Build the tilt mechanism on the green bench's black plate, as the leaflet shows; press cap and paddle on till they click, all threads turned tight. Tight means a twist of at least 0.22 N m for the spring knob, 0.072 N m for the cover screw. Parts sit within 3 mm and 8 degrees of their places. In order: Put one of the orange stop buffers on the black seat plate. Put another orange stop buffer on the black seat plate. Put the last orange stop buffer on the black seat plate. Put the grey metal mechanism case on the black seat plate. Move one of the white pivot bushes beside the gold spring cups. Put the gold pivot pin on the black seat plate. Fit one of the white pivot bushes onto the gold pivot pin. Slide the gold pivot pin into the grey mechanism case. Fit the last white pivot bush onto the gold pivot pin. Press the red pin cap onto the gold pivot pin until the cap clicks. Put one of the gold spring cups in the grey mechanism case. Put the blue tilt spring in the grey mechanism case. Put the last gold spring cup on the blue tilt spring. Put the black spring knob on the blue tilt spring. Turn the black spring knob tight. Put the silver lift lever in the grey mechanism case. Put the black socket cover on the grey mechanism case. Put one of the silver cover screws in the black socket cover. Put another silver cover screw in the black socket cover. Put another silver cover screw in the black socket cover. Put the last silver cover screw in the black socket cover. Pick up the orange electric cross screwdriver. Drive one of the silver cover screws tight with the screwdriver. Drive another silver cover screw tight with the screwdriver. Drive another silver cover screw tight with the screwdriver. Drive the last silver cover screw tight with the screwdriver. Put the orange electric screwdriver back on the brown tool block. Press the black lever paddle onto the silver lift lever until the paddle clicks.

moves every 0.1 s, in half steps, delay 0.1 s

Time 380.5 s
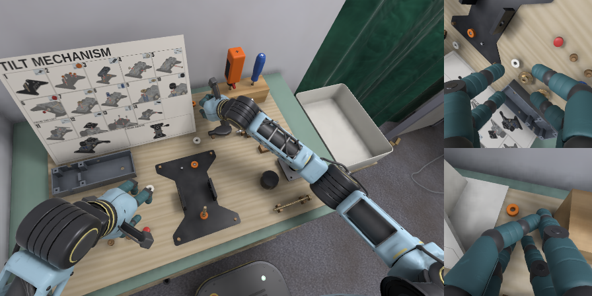C561 R502656374457567561582500558000t519517625i519529641m481511640r481490639e589639301 L467633283514591539454541422029t519523632i519478631m481478631r481523631e436614195

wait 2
Rt500511491 L504500499
Rt500511492i500491499
Ri500491499
hold
Rt500511492i500491498
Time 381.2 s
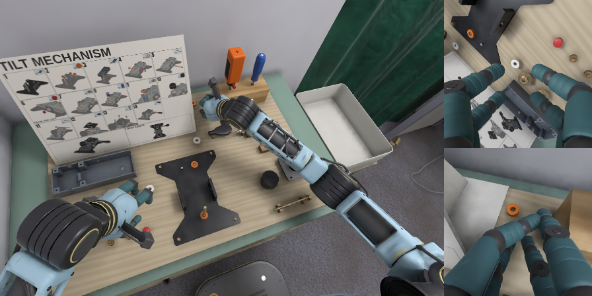C561 R502656374457567561582500558000t519518625i519529641m481511640r481490639e589639301 L467633283514591539454541422029t519523632i519478631m481478631r481523631e436614195

Ri500490498
R503496497i500489498
R501472499i500490498
R500448503t500508494
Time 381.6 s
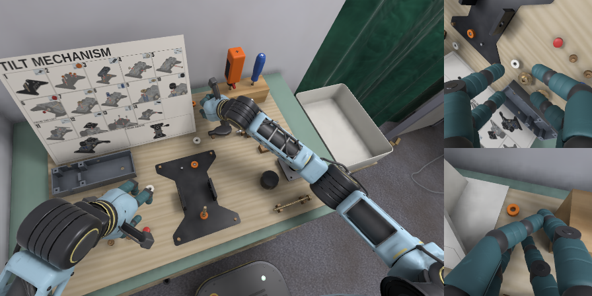C561 R502655374457567561582500558000t519520624i519530640m481511640r481490639e589638301 L467633283514591539454541422029t519523632i519478631m481478631r481523631e436614195

R486452525506500506500
R469476551514500511500
R462510564518500513500t500507494i500489500
R465534558517500511500
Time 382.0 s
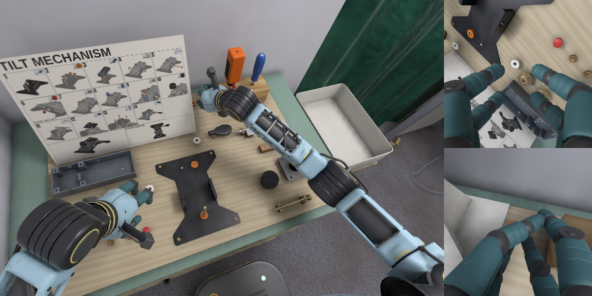C561 R497650381454561564582500558000t519521624i519530639m481511640r481490639e583632301 L467633283514591539454541422029t519523632i519478631m481478631r481523631e436614195

R477548537511500508500t500507493i500489500
R491550517
R500544503t500507494i500489499
R503534500
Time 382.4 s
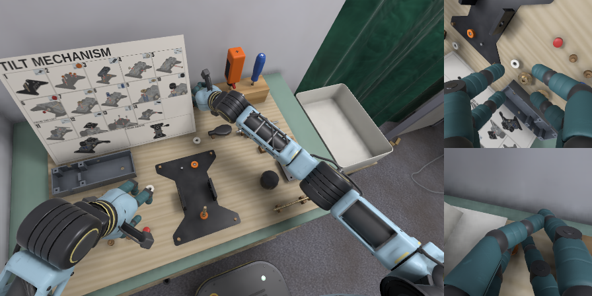C561 R494658386452557567582501558000t519521624i519530640m481511640r481490639e578631298 L467633283514591539454541422029t519523632i519478631m481478631r481523631e436614195

R503518497t500508494
Rt500508494
R506502492r500501500
R511502486i500489499
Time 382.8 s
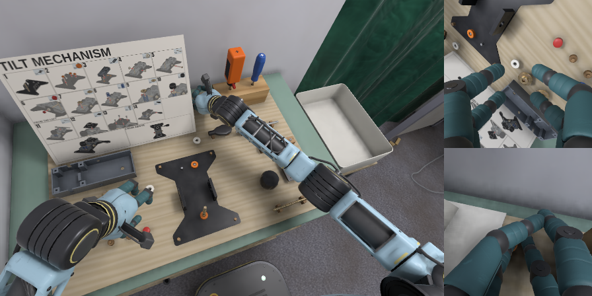C561 R494660386452556567582500558000t519521624i519530640m481511640r481490639e578632298 L467633283514591539454541422029t519523632i519478631m481478631r481523631e436614195

R517502477e535532510
R523500469i500489498r500499500e544540510
R524500462t500508495e548540509
R524500459r500498501
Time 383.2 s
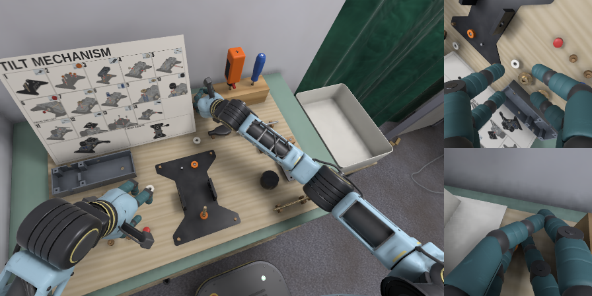C561 R497661380452556568582500558000t519522624i519531639m481511640r481491639e585638299 L467633283514591539454541422029t519523632i519478631m481478631r481523631e436614195

R524502459500500500500i500489499
R526500460t500506494
R526500460i500488500r500497500
R526500460t500506494r500501500
